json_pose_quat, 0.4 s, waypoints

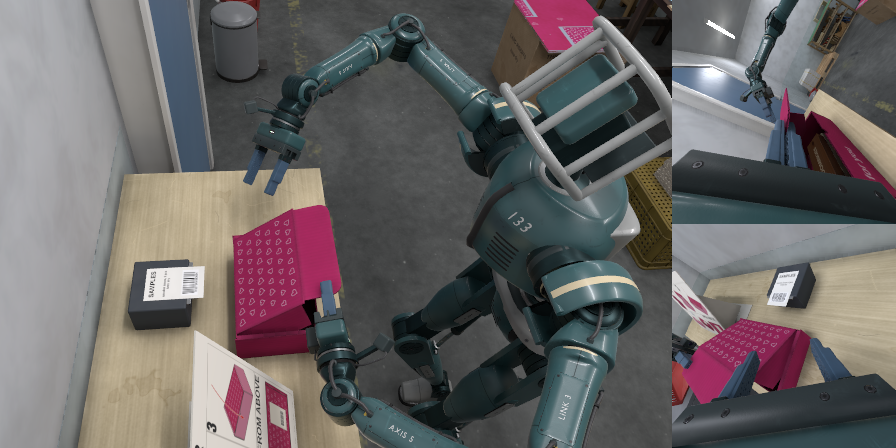R 570 -167 188, 44 62 -65, 53 -76 -38, 71. L 457 96 181, 2 -100 1, -21 -1 -98, 2. Base. Camera 566 632 1014, -13 -63 -76, -99 12 7
{"right": {"position": [0.570, -0.167, 0.188], "rotation": [0.283, -0.886, -0.198, -0.309], "gripper": 0.071}, "left": {"position": [0.457, 0.096, 0.181], "rotation": [0.071, 0.081, -0.699, 0.707], "gripper": 0.002}, "base": [0.000, 0.000, 0.000]}

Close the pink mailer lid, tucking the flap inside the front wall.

{"right": {"position": [0.603, -0.068, 0.169], "rotation": [0.406, -0.836, -0.317, -0.190], "gripper": 0.101}, "left": {"position": [0.453, 0.097, 0.152], "rotation": [-0.095, -0.087, -0.695, 0.707], "gripper": 0.000}}
